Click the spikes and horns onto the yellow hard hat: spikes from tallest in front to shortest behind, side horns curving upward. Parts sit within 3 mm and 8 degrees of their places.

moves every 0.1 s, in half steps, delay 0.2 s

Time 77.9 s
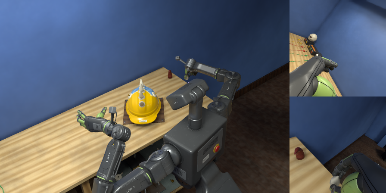C537 R543823729471594518554501584018t515529624i523561625m506563625r490541558l479541553e601783647 L417736539479515597598504521096t515512623i521394624m504394625r487393622l472396602e429781447

R500466504
R501482502
Rr500501499
hold
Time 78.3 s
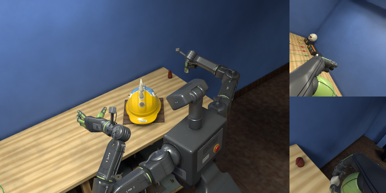C537 R544813730471594518554501584018t515529624i523561625m506563625r490541557l478541552e600781648 L417736539479515597598504521096t515512623i521394624m504394625r487393622l472396602e429781447

hold
R499496498e502492499 L499496498e505494496
R499484498e502480499 L499484498e505482496
R499468498e500468500 L501470497e502470499
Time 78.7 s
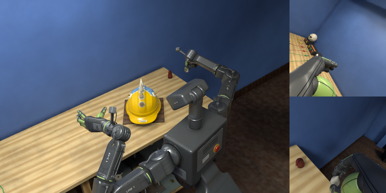C537 R544813730471594518554501584018t515529624i523561625m506563625r490542557l478542552e600781648 L417736540479515597598504521096t515512623i521394624m504394625r487393622l472396602e429781447

R500456500e500460500 L502458499e494462507
R500446500e500454500 L500448500e488458517
R499442498e498452501 L500442500e487454519
R499448498e500454500 L499448498e493454510
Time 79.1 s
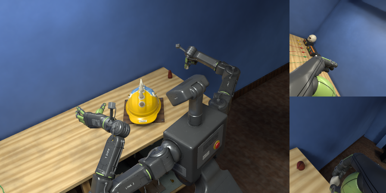C537 R544804730471594518554501584018t515529624i523561625m506563625r490542557l478542552e600772648 L417727539479515597598504521096t515512623i521394624m504394625r487393622l472396602e428773448

R501454497e500456500 L499454498e500456500
R501456497e502458499 L501456497e503456497
R501456497e500458500 L503456497e503456497
R501458497e500458500 L501458497e501458497
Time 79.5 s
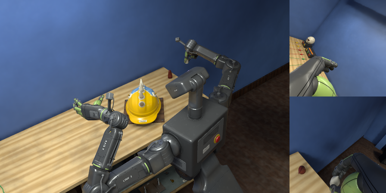C537 R543793730471594518554501584018t515529624i523561625m506563625r490542557l478542552e599762648 L417716540479515597598503521096t515512623i521394624m504394625r487393622l472396602e428763449

R501462497e502460499 L501462497e504460494
R502470499e502462499 L501472497e516460477
Re502480499 L501486497e513476481
R501494497
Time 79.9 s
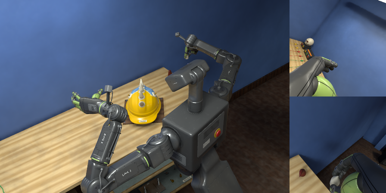C537 R543786730471594518554501584018t515529624i523561625m506563625r490542557l478542552e600753648 L417708540479515597598503521096t515512623i521394624m504394625r487393622l472396602e429754447

hold
hold
hold
hold
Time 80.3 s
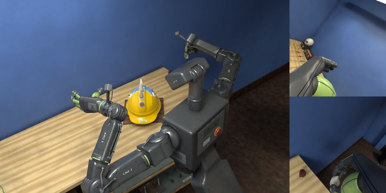C537 R543785730471594518554501584018t515529624i523561625m506563625r490542557l478542552e600753648 L417708540479515597598504521096t515512623i521394624m504394625r487393622l472396602e430753446

B502499508
B507497522
B513495538
B517494551
B520493561
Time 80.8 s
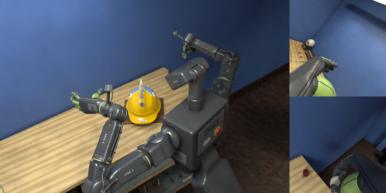C537 R534785732470594517550500587018t515529624i523561625m506563625r490542557l478542552e591753654 L416708535475515596597504525096t515512623i521394624m504394625r487393622l472396602e434753443

B522492567
L499500498 B522492567
B521493563
B518494555
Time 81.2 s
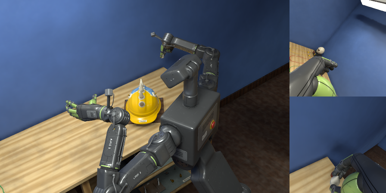C537 R490785737468594510533501595018t515529624i523561625m506563625r490542557l478542552e560753671 L412708522457515589590504543096t515512623i521394624m504394625r487393622l472396602e448753433

B514495543
B509497528
B504499512
hold
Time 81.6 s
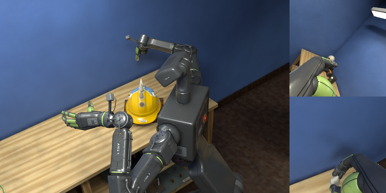C537 R454786734467594505518501598018t515529624i523561625m506563625r490542557l478542552e537752679 L410708509444515581582503556096t515512623i521394624m504394625r487393622l472396602e459753427

hold
hold
hold
hold
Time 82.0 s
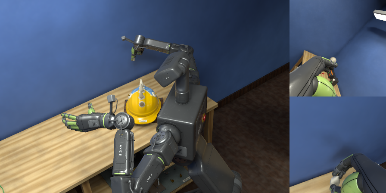C537 R453785733466594505517500599018t515529624i523561625m506563625r490542557l478542552e537752679 L411708508443515581582504557096t515512623i521394624m504394625r487393622l472396602e459753427

hold
hold
hold
R507500490497502499500
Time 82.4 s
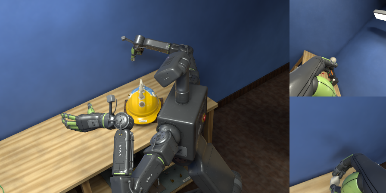C537 R452785733467594505517501599018t515529624i523561625m506563625r490542557l478542552e537753679 L410708508443515581582504557096t515512623i521394624m504394625r487393622l472396602e459753427

R509504485493506499500
R511510477486508498500
R516514468481510498500
R523518459479514497500
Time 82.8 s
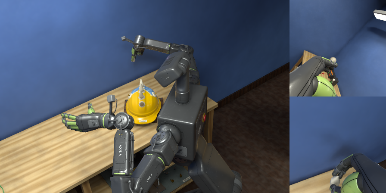C537 R454786731467594502520504598018t515529624i523561625m506563625r490542557l478542552e537753679 L411708508443515581582504557096t515512623i521394624m504394625r487393622l472396602e459753427

R527522453473518495500
R528524450472518496500
R528524450472518496500t500509498i500495498r500501499
R528524450471518494500m499495498l500500499
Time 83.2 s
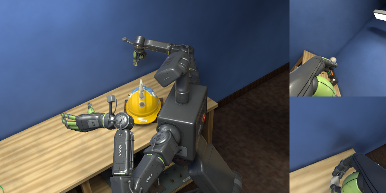C537 R458791721470595489531521593018t515529624i523561625m506563625r490542557l478542552e538753679 L411708508443515581582504557096t515512623i521394624m504394625r487393622l472396602e459753427

R526526451472518496500t500511497i499494498
R522528452474514497500t501511497
R519530456479512497500
R516530462486508498500t502509498i499495499m500496499
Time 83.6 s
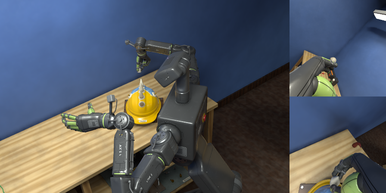C537 R464798710470592473544538581017t514530624i524560625m505563625r490543556l478542551e541754679 L411708508443515581582504557096t515512623i521394624m504394625r487393622l472396602e459753427

R510526469490506498500t502507499i500496499
R505520478
R502516486
R501508493t501508498m501497499
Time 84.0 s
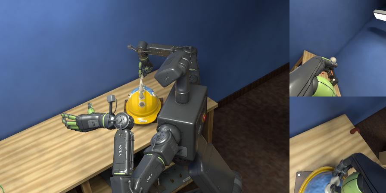C537 R467804702470589466550545574018t515529624i524561625m505563625r490543556l478542551e543755679 L411708508443515581582504557096t515512623i521394624m504394625r487393622l472396602e459753427

R501500497
hold
hold
hold
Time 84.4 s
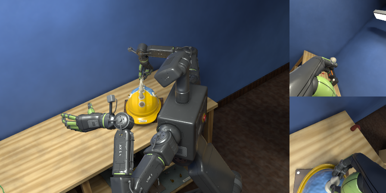C537 R467806701470589466550545574017t515529625i525561625m506563625r490543556l478542551e543755679 L411708508443515581582504557096t515512623i521394624m504394625r487393622l472396602e459753427

hold
hold
R504498498
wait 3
R499500498499500498500
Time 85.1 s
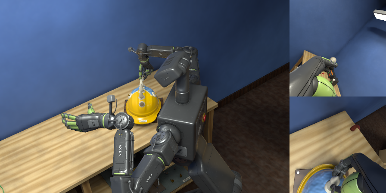C537 R467806701470589466550545574017t515529625i525561625m506563625r490543556l478542551e544755679 L411708508443515581582504557096t515512623i521394624m504394625r487393622l472396602e459753427

R499502498497498499500
R500506496497498499500
R499508494497500499500
R500508491497500499500
R501508493
